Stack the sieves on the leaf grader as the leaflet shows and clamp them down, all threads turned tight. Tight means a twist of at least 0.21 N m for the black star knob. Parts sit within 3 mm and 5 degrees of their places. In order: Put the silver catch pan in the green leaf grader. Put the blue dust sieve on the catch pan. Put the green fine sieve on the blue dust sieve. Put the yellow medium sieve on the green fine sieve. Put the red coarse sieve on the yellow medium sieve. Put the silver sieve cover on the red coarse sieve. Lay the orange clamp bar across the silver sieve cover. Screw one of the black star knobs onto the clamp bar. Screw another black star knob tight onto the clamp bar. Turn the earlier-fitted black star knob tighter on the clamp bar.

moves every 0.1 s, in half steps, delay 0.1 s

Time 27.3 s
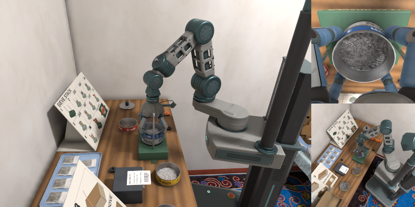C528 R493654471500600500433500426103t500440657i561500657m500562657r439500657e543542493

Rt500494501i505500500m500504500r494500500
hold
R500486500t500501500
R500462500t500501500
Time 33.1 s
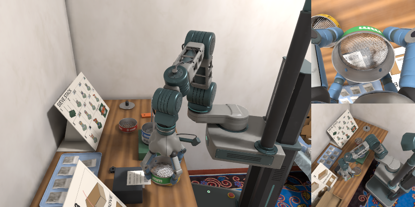C528 R502635392499600499414499448097t500443657i558500657m500559657r442500657e535546449

R488424606502486499500
R487428608501486498500
R487432610501484498500
R486436613502484499500
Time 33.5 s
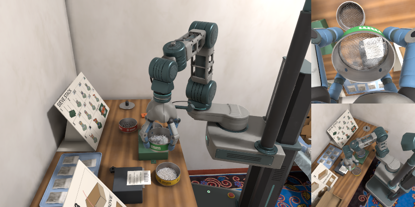C528 R499620414500600499420499440097t500443657i558500657m500559657r442500657e541541469

R488440614502486499500
R487446617502486499500
R486452619502488499500
R486460621502490499500e533500561
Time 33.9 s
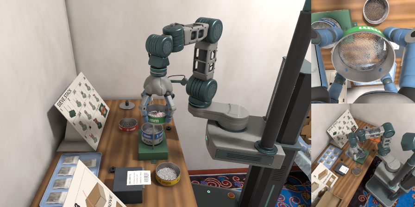C528 R497607438500600499427499432097t500443657i558500657m500559657r442500657e550540485

R485472624502490499500
R487492617502492499500
R488516600502494499500
R492546571502496499500
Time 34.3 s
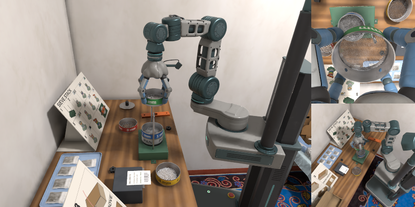C528 R494603462500600499432499427097t500443657i558500657m500559657r442500657e557540497

R494574543
R496600520502498501500
R498618507
R501618502500500500500
